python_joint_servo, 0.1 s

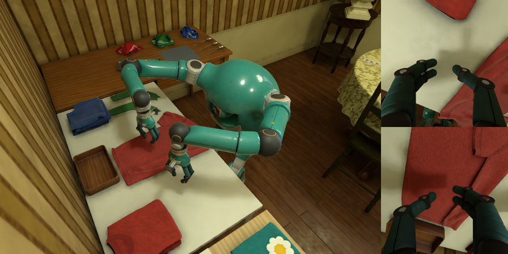R joints 120 73 -71 108 103 -94 -35, 499 -189 92, -1 1 -100, -15 99 1, 31, tips 0 -24 145, 12 23 147, -12 23 147. L joints 133 50 -83 86 -79 89 -17, 574 66 102, 8 2 -100, 15 -99 -1, 30, tips 0 24 146, 12 -23 147, -12 -23 146. Torso joints 314. Base. Camera 990 469 958, -55 -45 -71, -63 78 -1
right.servo_j([2.098, 1.279, -1.244, 1.888, 1.795, -1.644, -0.617])
right.gripper.move(0.031)
right.move_thumb(0.000, -0.024, 0.145)
right.move_index(0.012, 0.023, 0.147)
right.move_middle(-0.012, 0.023, 0.147)
left.servo_j([2.314, 0.868, -1.456, 1.495, -1.384, 1.562, -0.298])
left.gripper.move(0.030)
left.move_thumb(0.000, 0.024, 0.146)
left.move_index(0.012, -0.023, 0.147)
left.move_middle(-0.012, -0.023, 0.146)
torso.move(0.314)
base.move(0.000, 0.000, 0.000)

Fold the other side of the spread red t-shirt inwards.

right.servo_j([2.118, 1.275, -1.262, 1.990, 1.811, -1.617, -0.599])
right.move_thumb(0.000, -0.025, 0.145)
right.move_middle(-0.012, 0.023, 0.146)
left.servo_j([2.312, 0.781, -1.484, 1.298, -1.433, 1.554, -0.326])
left.move_thumb(0.000, 0.025, 0.146)
torso.move(0.316)
